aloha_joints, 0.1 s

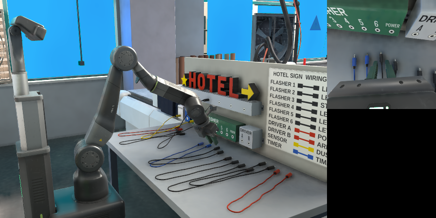R joints 9 29 86 24 34 -39, 630 -99 909, 56 14 -82, 24 -97 0, 21. Torso joints 337. Base. Camera -210 -1261 1383, 44 87 -21, 89 -45 -2
[0.157, 0.514, 1.502, 0.418, 0.592, -0.683, 0.19, 0.337, 0.000, 0.000, 0.000]

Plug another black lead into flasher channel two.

[0.154, 0.528, 1.496, 0.421, 0.584, -0.684, 0.19, 0.337, 0.000, 0.000, 0.000]
